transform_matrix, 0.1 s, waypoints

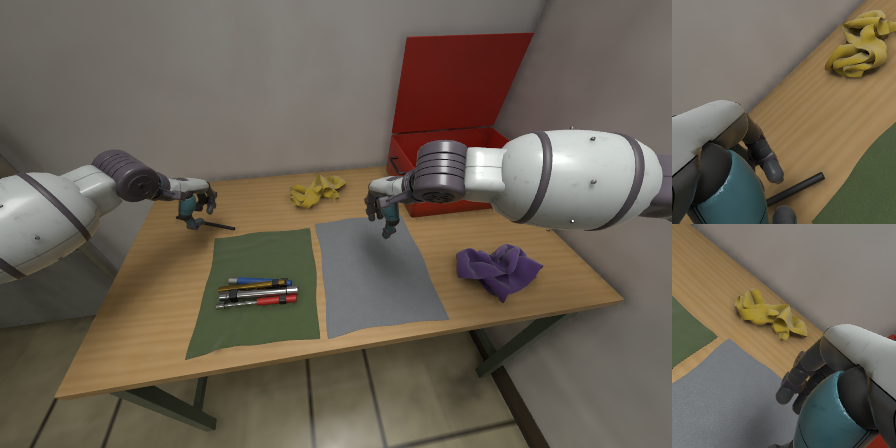R 637 -225 957, 1 0 -100, 99 12 1, 44, tips 21 26 153, 30 91 154, 6 90 154. L 818 239 899, 0 0 -100, -93 38 0, 14, tips 24 -33 133, 26 -80 135, 9 -55 93. Base. Head -12 45. Camera 206 -17 1420, 69 -15 -71, -21 -98 0
right matrix: -0.121 0.993 0.013 0.637 0.993 0.121 0.000 -0.225 -0.001 0.013 -1.000 0.957; gripper: 0.044; thumb: 0.021 0.026 0.153; index: 0.030 0.091 0.154; middle: 0.006 0.090 0.154
left matrix: -0.376 -0.927 -0.003 0.818 -0.927 0.376 0.001 0.239 0.000 0.003 -1.000 0.899; gripper: 0.014; thumb: 0.024 -0.033 0.133; index: 0.026 -0.080 0.135; middle: 0.009 -0.055 0.093
base: 0.000 0.000 0.000
head: -0.211 0.786

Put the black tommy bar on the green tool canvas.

right index: 0.030 0.090 0.154
left matrix: -0.351 -0.936 0.004 0.831 -0.936 0.351 -0.001 0.249 -0.001 -0.004 -1.000 0.896; thumb: 0.024 -0.033 0.132; index: 0.025 -0.080 0.135; middle: 0.008 -0.054 0.093
